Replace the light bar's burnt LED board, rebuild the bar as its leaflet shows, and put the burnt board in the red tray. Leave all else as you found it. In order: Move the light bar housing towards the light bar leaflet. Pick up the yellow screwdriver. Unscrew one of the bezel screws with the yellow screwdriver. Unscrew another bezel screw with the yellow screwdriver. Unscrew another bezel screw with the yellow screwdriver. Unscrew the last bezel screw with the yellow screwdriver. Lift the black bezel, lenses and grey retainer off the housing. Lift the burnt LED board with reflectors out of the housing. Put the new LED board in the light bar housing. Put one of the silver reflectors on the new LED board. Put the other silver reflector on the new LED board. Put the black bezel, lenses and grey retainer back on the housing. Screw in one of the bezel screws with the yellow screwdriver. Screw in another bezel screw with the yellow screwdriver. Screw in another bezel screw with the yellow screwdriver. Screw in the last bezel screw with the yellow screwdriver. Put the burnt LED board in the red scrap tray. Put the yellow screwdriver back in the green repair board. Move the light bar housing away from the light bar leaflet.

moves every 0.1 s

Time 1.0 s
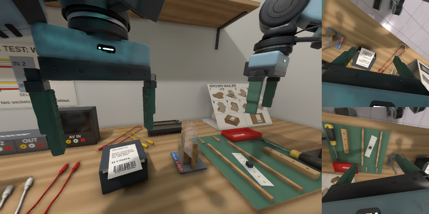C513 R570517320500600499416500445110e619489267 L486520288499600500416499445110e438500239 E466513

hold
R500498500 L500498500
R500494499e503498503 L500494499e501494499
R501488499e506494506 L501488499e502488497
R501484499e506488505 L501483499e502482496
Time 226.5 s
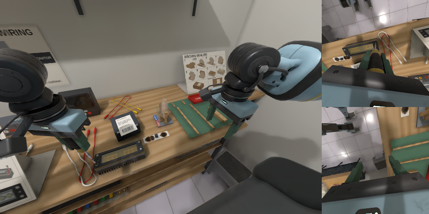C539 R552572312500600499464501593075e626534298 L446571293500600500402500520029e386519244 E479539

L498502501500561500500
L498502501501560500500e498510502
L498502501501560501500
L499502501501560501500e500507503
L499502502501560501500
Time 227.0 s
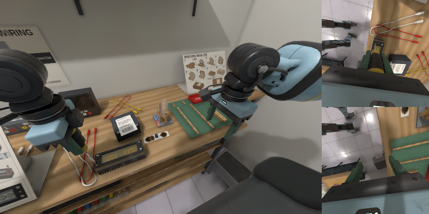C539 R552573312500600500464500593075e626535298 L446572293501600500475500597029e385524245 E479539

L499502502501560501500
L499502502501560501500e501509504
L500502502501560500500
L500502502501560500500e500508503
L500502501501560500500
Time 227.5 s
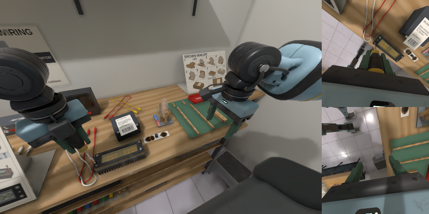C539 R552572312500600500464500593075e626534298 L446571294501600500576500565029e385529247 E479539

L501503501501561500500e501507503
L501503501501560501500
L501503500501557500500
L500502500500541500500
L500502500500519500500
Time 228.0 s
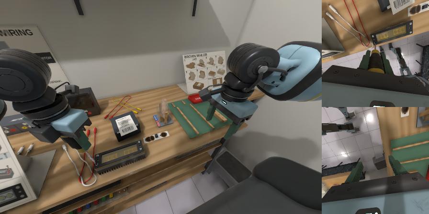C539 R552572312500600499464501593075e627534298 L446572294500600500598500480029e386533248 E479539

L500498501500494500500e500495499
L499494501500472500500
L499493500500455500500
L499497500500446500500e499491497
L499499500500442500500
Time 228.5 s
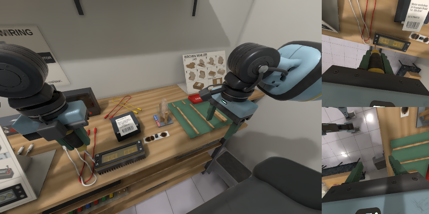C539 R552572312500600499464500593075e627534298 L446570294500600500588500548029e386529247 E479539

L499500500500441500500e499492496
L499500499499441500500
L499499499499441500500e500489496
L499499499500441500500
L499500499500441500500
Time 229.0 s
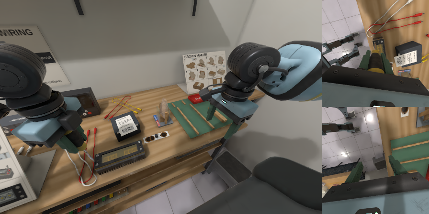C539 R552572312500600499464501593075e626534298 L445570294500600500497500600029e385524245 E479539

L500500499500440500500e500490496
L500500499499440500500
L501500499500441500500
L501501499500441500500e501490496
L501499499500441500500
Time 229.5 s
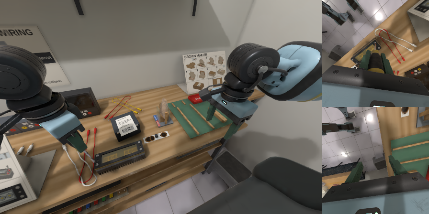C539 R552572312500600499464501593075e627534298 L446570293499600500409499541029e386519244 E479539

L501499499500441499500
L501499499500440499500e502488496
L501500500499441500500
L502500500500441500500e505487498
L502500500500441500500
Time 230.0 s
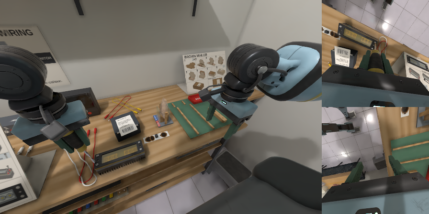C539 R552573312500600499464501593075e627534298 L446570293500600500423500436029e388513242 E479539

L501499501500440500500e505487497
L501500501500443499500
L501501501500456499500
L500502500500471500500e503493498
L500504500500485500500
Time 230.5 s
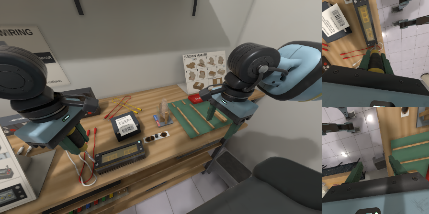C539 R552572312500600499464501593075e627534298 L447571293500600500493500400029e390508241 E479539

L500505500
L500504500
L500502500500500500500
hold
hold
L500503500500525500500
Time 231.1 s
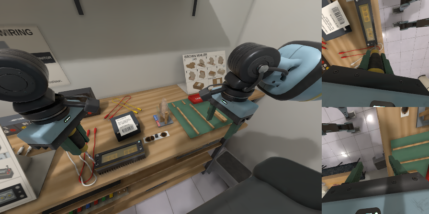C539 R552572312500600499464501593075e626534298 L447572293500600500491500400029e390508241 E479539

L499503499500549500500e495512503
L499503499500558500500
L498503499500559500500e495514503
L498503499500560500500
L498503500500560500500e495513502
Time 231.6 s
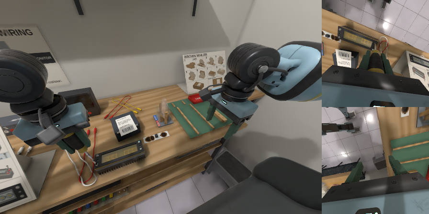C539 R552572312500600499464501593075e626534298 L446572293500600500408500461029e387515243 E479539

L498503500500560501500
L498503500500560501500e498510503
L498503501500560501500
L498503501500559500500e498511503
L498503501500559500500
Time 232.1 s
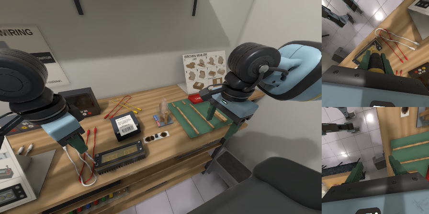C539 R552572312500600499464501593075e627534298 L446571293500600500423501564029e386520244 E479539

L498503501501559500500e499510503
L499503501501560501500
L499503502501560501500
L499503502501560501500e499510503
L499503502501559500500
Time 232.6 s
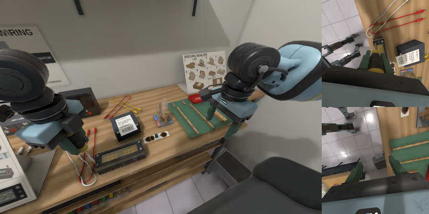C539 R552572312500600499464500593075e626534298 L446572294500600500523500597029e385526246 E479539

L500503502501560500500e500508503
L500503502501559500500
L500504501501559500500
L501503501501560500500e500509503
L501504501501560500500
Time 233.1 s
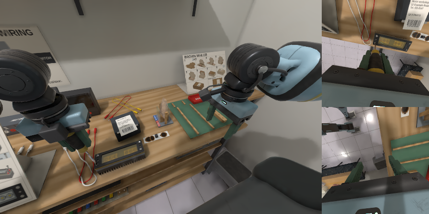C539 R552572312500600499464501593075e627534298 L446571294500600500597500524029e385529247 E479539

L501504500501560500500e500508502
L501504500501560500500e501505502
L501504500500555500500
L500504500500536500500
hold
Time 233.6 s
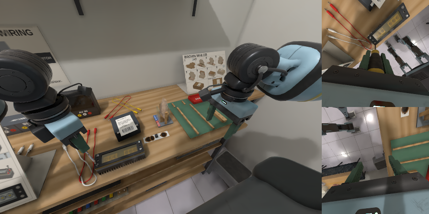C539 R552573312500600499464501593075e626534298 L447572294500600500583500444029e386533248 E479539

hold
hold
L500498500500486500500
L499493501500469500500
L499489501500455500500e501487498
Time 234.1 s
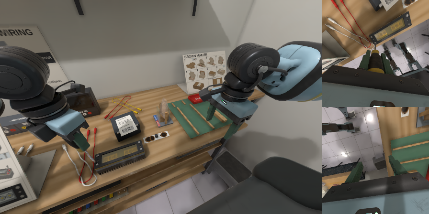C539 R552572312500600499464501593075e627534298 L446570294500600500595500470029e386532248 E479539

L500489500499446500500e501485498
L501492501499441500500e502487498
L502496503500441500500e503490500
L505498505500442500500e505489502
L508498506500441500500e507489504
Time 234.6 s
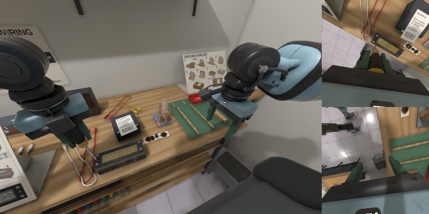C539 R552572312500600500464500593075e627535298 L448567296500600500571500571029e387525248 E479539

L511498507500441500500e510489507
L513500508499442500500e512490509
L515498510500441500500e514486509
L517499511500442500500e516486510
L519498512500442500500e518486511
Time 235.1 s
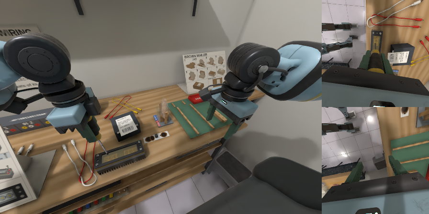C539 R552572312500600499464501593075e627534298 L456566301500600500469500595029e394518252 E479539

L521499513500441499500e519487511
L522500513500441499500e520488511
L521500513500441500500e522487511
L521500513500441500500e524485510
L521500514500442500500e524486509
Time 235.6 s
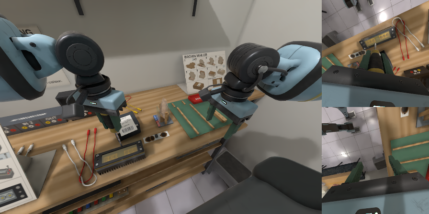C539 R552572312500600499464501593075e627534298 L467567308500600500401500515029e406511258 E479539

L521501513500442500500e525488509
L520501513500441499500e524488507
L518501512500441499500e522489505
L516500510500442500500e522489504
L514501509500442500500e521489503
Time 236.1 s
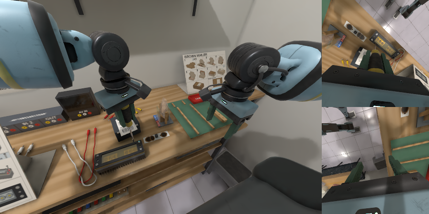C539 R552572312500600499464501593075e627534298 L477567314500600499442499419029e419504262 E479539

L511501508500441500500e520488501
L508501506500441500500e517488499
L505501504500446500500e514488497
L502501502500466500500
hold
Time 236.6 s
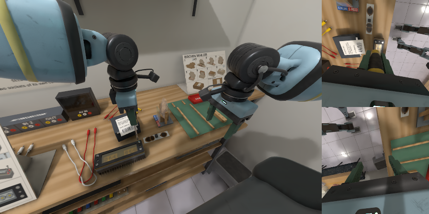C539 R552572312500600499464501593075e626534298 L480568316500600500523500403029e427499262 E479539

L500500500500498500500
hold
hold
L502502499
L503505498
L503508498
